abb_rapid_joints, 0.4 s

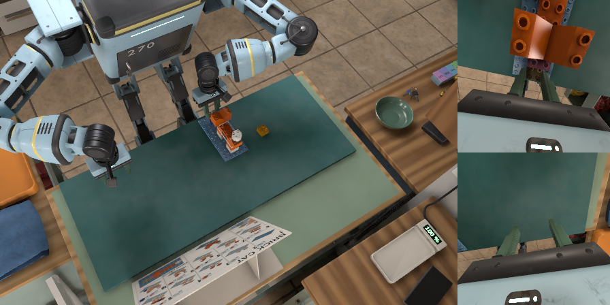R joints 103 63 -82 121 -94 91 -125, 419 -294 944, -1 1 -100, 2 -100 -1, 60. L joints 105 29 -105 136 -117 86 -69, 317 93 869, 17 1 -99, 1 -100 -1, 31. Torso joints 439. Base. Camera 981 -294 2019, -38 27 -88, 51 86 4
T_ROB_R: MoveAbsJ [102.6,63.4,-81.8,120.6,-93.9,91.4,-124.6], vmax, fine, tool0;
T_ROB_R: g_MoveTo 60.2;
T_ROB_L: MoveAbsJ [105.3,28.8,-105.2,135.9,-117.4,85.6,-69.1], vmax, fine, tool0;
T_ROB_L: g_MoveTo 30.6;
Set_torso [439.1];
Set_base [0.0,0.0,0.0];

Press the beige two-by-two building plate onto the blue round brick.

T_ROB_L: MoveAbsJ [105.0,28.8,-105.5,135.7,-118.0,85.5,-68.9], vmax, fine, tool0;
T_ROB_L: g_MoveTo 18.9;
